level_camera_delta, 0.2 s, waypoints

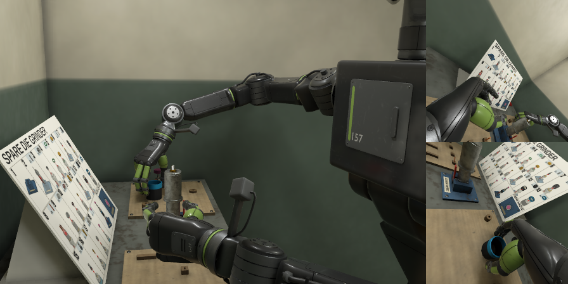R -166 373 1121, 1 100 1, -59 1 -81, 60, tips 15 9 124, 24 84 125, 7 84 125, -10 41 66, -22 40 59. L -68 253 656, -15 0 99, 99 0 15, 25, tips 15 -19 124, 15 -74 125, 7 -43 74, -10 -40 66, -21 -39 59. Base. Camera 415, 0 20 98, 100 -2 0

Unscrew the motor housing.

R501498500t500500500i500501500m500500500r500499500l501499501 L500500500500500500499t500501500i500499500m500500500r500500500l500500500 B500500500
